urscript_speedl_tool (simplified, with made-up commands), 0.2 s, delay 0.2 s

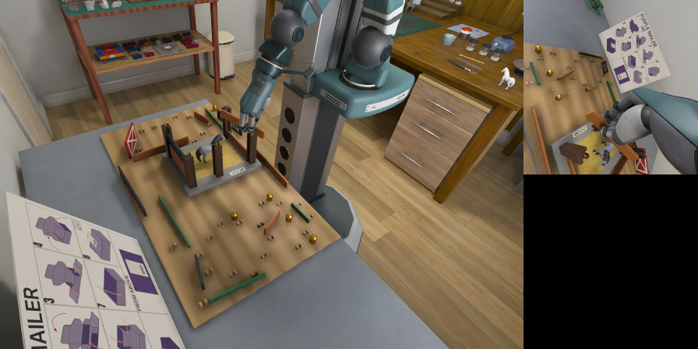R 0 458 635, -10 96 24, -53 15 -83, 0, tips 15 39 124, 24 55 126, 7 55 125. Base. Camera 653, 4 70 71, 100 -6 0

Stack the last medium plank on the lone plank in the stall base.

speedl(in_tool([-0.103, -0.069, 0.094, -0.13, 0.17, 0.68]), a=5)
rq_move(254)
set_thumb([0.000, 0.000, 0.000])
set_index([0.000, 0.000, 0.000])
set_middle([0.000, 0.000, 0.000])
set_base([0.000, 0.000, 0.00])
